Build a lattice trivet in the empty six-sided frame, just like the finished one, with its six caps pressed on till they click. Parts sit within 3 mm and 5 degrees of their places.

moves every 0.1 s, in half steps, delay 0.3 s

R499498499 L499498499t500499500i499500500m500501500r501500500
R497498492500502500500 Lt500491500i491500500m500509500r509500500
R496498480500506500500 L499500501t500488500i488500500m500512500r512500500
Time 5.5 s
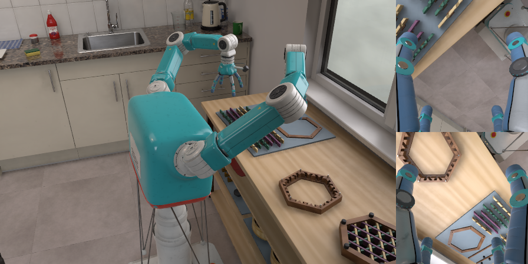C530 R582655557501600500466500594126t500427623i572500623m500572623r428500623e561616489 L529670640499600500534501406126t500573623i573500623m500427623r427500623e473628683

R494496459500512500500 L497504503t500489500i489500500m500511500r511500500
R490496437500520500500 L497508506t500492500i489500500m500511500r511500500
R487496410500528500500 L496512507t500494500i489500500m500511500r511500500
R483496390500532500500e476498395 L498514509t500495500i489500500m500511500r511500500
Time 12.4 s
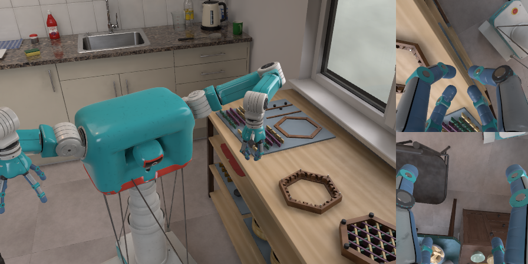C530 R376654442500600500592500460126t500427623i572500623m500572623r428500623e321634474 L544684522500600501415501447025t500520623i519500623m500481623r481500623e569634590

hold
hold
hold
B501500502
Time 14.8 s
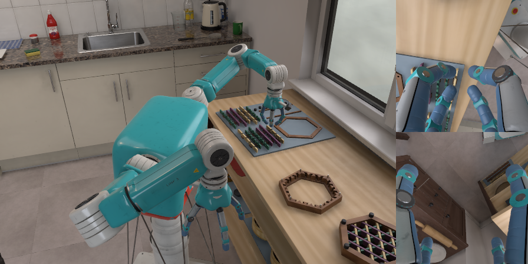C530 R515654410500600500592500539126t500427623i572500623m500572623r428500623e450634392 L573684587499600501480501402025t500520623i519500623m500481623r481500623e542635651

B508529499
B503530489
R494496500 L496496499
hold
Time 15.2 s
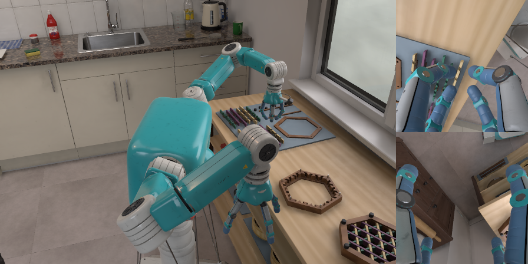C530 R530654412500600500589500546126t500427623i572500623m500572623r428500623e470634389 L574684593499600501487501401025t500520623i519500623m500481623r481500623e537635655

R497498500
hold
hold
L496506507500502500500 B500500500
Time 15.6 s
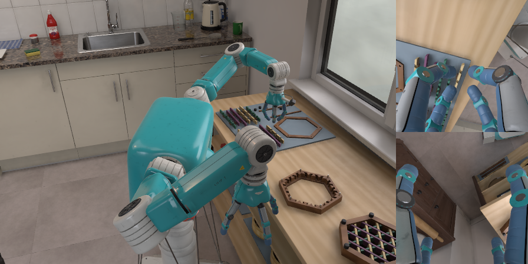C530 R527654411500600500590500543126t500427623i572500623m500572623r428500623e466634390 L576684590499600501484501401025t500520623i519500623m500481623r481500623e542635653

L492516517500504500500
L490532532500506500500
R499496504 L479542551499508499500
R499496504 L471554568499512499500
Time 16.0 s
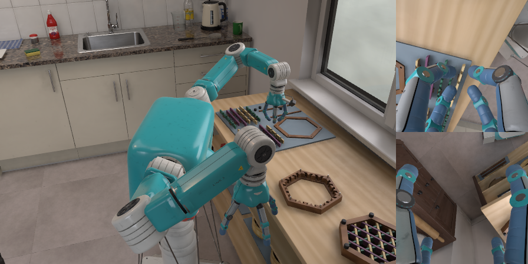C530 R527654410500600500591500542126t500427623i572500623m500572623r428500623e466634390 L577686591499600501482501402025t500520623i519500623m500481623r481500623e542635654

L474564576500514500500
R500498500 L476570578500516500500
L474570576501516499500
R494496500 L471568577501516499500
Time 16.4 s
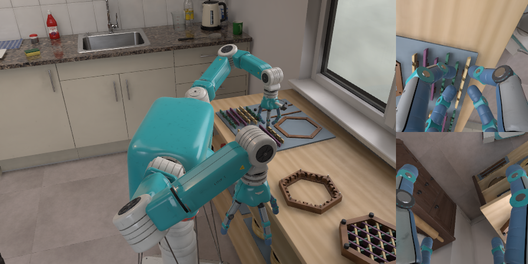C530 R527654411500600500590500543126t500427623i572500623m500572623r428500623e466634390 L571698605499600500475500403025t500520623i519500623m500481623r481500623e529640664

R496498499 L474566574500516500500
R496498499 L481558563500514500500
L483548552500512500500
R499498499 L486538536500508500500
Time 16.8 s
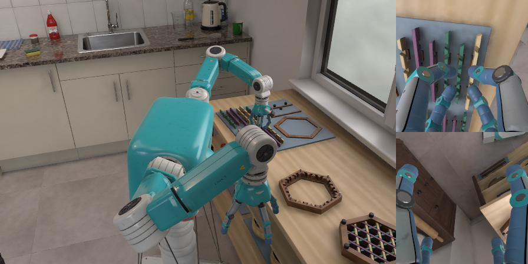C530 R527654411500600500590500543126t500427623i572500623m500572623r428500623e466634390 L565714622500600500463500407025t500520623i519500623m500481623r481500623e515643671

L493528520
L496516510501502499500
L499508504
L500502500500500500500
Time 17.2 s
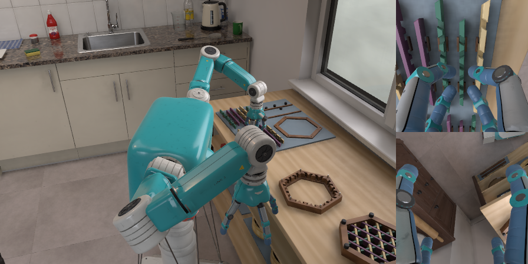C530 R527654411500600500590500543126t500427623i572500623m500572623r428500623e466634390 L562723630500600500457500410025t500520623i519500623m500481623r481500623e509643672

hold
hold
hold
L499514499
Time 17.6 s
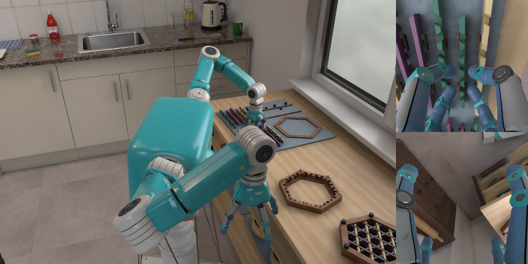C530 R527654411500600500590500543126t500427623i572500623m500572623r428500623e466634390 L562724631500600500457500410025t500520623i519500623m500481623r481500623e510643672

L497530497
L497534497
L499528499
L500520500
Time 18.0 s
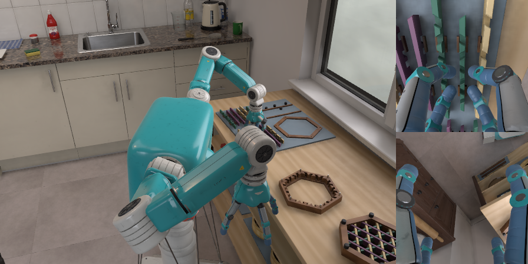C530 R527654411500600500590500543126t500427623i572500623m500572623r428500623e466634390 L562729630500600500457500410025t500520623i519500623m500481623r481500623e511644672

L500516500t500496500i496500500m500504500r504500500
L500510500t500495500i495500500m500505500r505500500
Li495500500m500505500r505500500
Lt500495500i494500500m500506500r506500500
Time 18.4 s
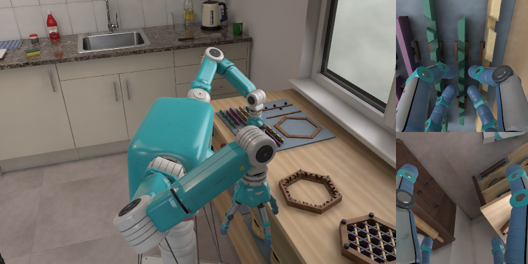C530 R527654411500600500590500543126t500427623i572500623m500572623r428500623e466634390 L562733630500600500457500410024t500519623i519500623m500481623r481500623e514646672

Lt500495500i495500500m500506500r505500500
Lt500495500i494500500m500506500r506500500
Lt500497498i494500497m500506497r506500497
Lt500493495i488500492m500512492r512500492
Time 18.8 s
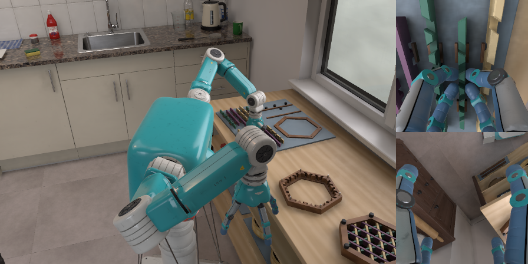C530 R527654411500600500590500543126t500427623i572500623m500572623r428500623e466634390 L562734630500600500457500410013t500513623i514500624m500486624r486500624e514646672

Lt500489493i482500488m500518488r518500488
L499496501t500489493
L499478499
L501458496500498500500t500490494i484500491
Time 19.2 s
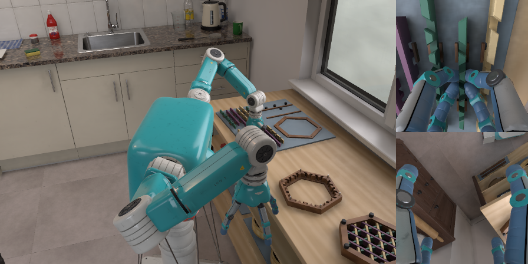C530 R527654411500600500590500543126t500427623i572500623m500572623r428500623e466634390 L562734630500600500457500410009t500512622i511500622m500489623r489500623e514646672

L507442480500488500500
L515438462500474500500
L529452435500458500500
L541474410500442500500e591506471
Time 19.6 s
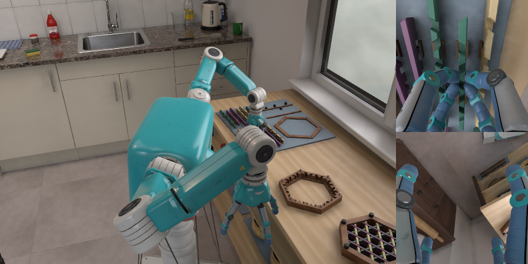C530 R527654411500600500590500543126t500427623i572500623m500572623r428500623e466634390 L563726628500600500460500408009t500512622i511500622m500489623r489500622e512644672

L548488390499430501500e615504450
L553494381500424500500e621510437
L555498377500420500500e621512420
L553498378499418499500
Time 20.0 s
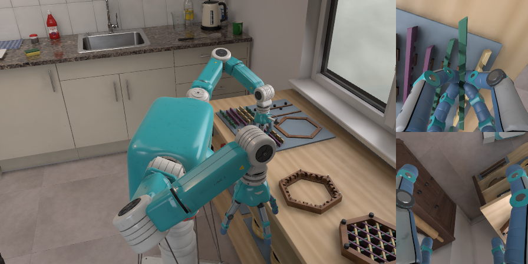C530 R527654411500600500590500543126t500427623i572500623m500572623r428500623e466634390 L571720610500600500500500400009t500512622i511500622m500489622r489500622e530645665

L553496376499418499500
L553496376499418499500
L553498376500418500500
L552498380500422500500
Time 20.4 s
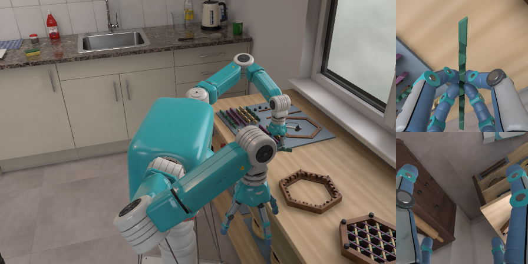C530 R527654411500600500590500543126t500427623i572500623m500572623r428500623e466635390 L585720580500600501563501422009t500512622i511500622m500489622r489500622e554647647

L547496391500430497500
L538498413500442497500
L527512438499458499500
L515524462499474499500
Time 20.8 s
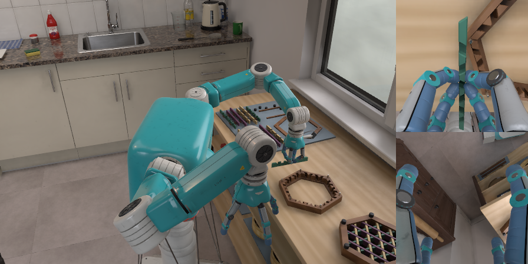C530 R527654410500600500590500543126t500427623i572500623m500572623r428500623e466635390 L595720558500600501592501461009t500512622i511500622m500489622r489500622e568650622

L506530484
L501528496
L499516501500500500500
hold
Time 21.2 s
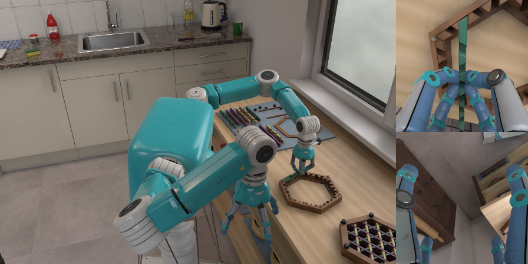C530 R527654411500600500590500543126t500427623i572500623m500572623r428500623e466635390 L599724548500600501598500483009t500512622i511500622m500489622r489500622e571654612

L499498501
hold
hold
hold
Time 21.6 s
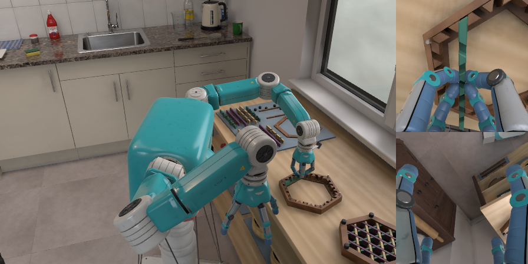C530 R527654411500600500590500543126t500427623i572500623m500572623r428500623e466635390 L599727548500600501598500483009t500512622i511500622m500489622r489500622e571655612

L500504500503498497500e500492494
L501512501503498494500e502496489
L501512499501500496500e501506496
L500508500e501508499
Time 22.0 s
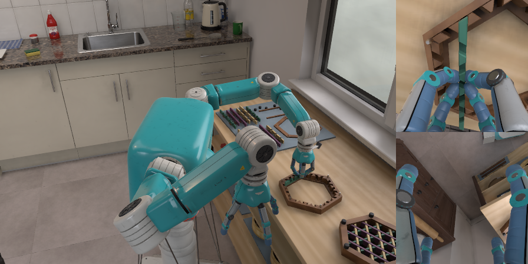C530 R527654411500600500590500543126t500427623i572500623m500572623r428500623e466635390 L600728548501600502599499484009t500512622i511500622m500489622r489500622e571654611

L497504500
L497504500
L497502497
L496500499
